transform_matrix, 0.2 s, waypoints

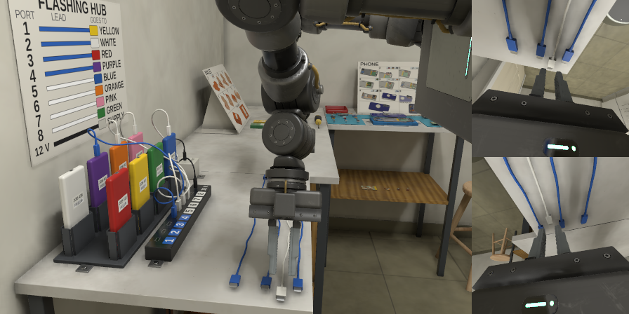R 386 -338 47, -2 -43 -90, 100 -5 0, 19. L 411 190 47, 2 42 -91, -100 5 0, 19. Base. Camera 416 777 394, 11 -95 -28, -99 -11 0
right matrix: 0.040 0.999 -0.022 0.386 0.904 -0.046 -0.425 -0.338 -0.426 -0.003 -0.905 0.047; gripper: 0.019
left matrix: -0.045 -0.999 0.022 0.411 -0.907 0.050 0.417 0.190 -0.418 -0.001 -0.909 0.047; gripper: 0.019
base: 0.000 0.000 0.000

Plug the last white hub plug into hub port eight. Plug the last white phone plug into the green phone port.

right matrix: 0.040 0.999 -0.023 0.386 0.904 -0.046 -0.425 -0.338 -0.425 -0.004 -0.905 0.028
left matrix: -0.045 -0.999 0.022 0.411 -0.905 0.050 0.423 0.191 -0.423 0.000 -0.906 0.027
